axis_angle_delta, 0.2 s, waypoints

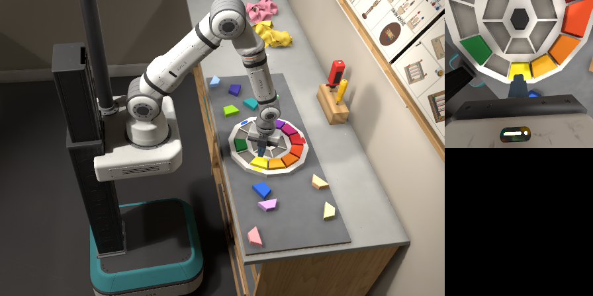R 465 -86 89, 0 -1 -100, 89 -47 0, 0. Base. Camera 26 -1119 1311, 18 65 -74, 98 -20 6

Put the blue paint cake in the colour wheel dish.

position: -0.1 -0.4 -0.3; rotation: 0.03 0.01 1.00 2.0
base: 0.0 0.0 0.0
